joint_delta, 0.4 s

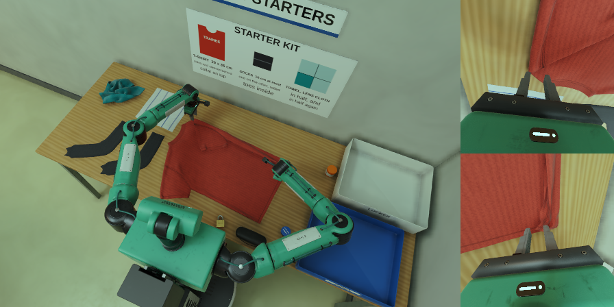R joints 98 51 -114 106 65 -58 -25, 653 -274 888, 43 0 -90, 90 -1 43, 27. L joints 87 27 -96 48 93 -82 -71, 791 305 895, 0 -1 -100, -100 2 0, 29. Torso joints 609. Base. Camera -90 -242 2303, 45 16 -88, 37 -93 3

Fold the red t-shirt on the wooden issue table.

R535509517514599438454503 L520528507559496479530500 B500500500
